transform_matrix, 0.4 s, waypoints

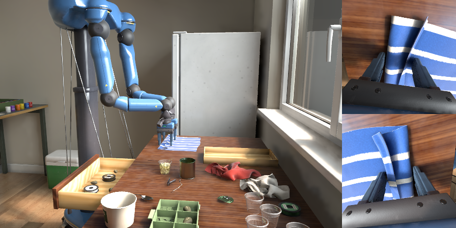R 409 -89 764, 0 0 -100, -100 1 0, 60. L 410 39 764, 0 0 -100, 100 -1 0, 60. Base. Camera 715 -1664 1215, -17 97 -17, 99 17 0
right matrix: -0.006 -1.000 -0.003 0.409 -1.000 0.006 -0.002 -0.089 0.002 0.003 -1.000 0.764; gripper: 0.060
left matrix: 0.009 1.000 -0.004 0.410 1.000 -0.009 0.000 0.039 0.000 -0.004 -1.000 0.764; gripper: 0.060
base: 0.000 0.000 0.000

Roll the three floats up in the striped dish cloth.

right matrix: -0.006 -1.000 -0.003 0.408 -1.000 0.006 -0.002 -0.090 0.002 0.003 -1.000 0.763; gripper: 0.054
left matrix: 0.009 1.000 -0.004 0.409 1.000 -0.009 0.000 0.038 0.000 -0.004 -1.000 0.763; gripper: 0.054
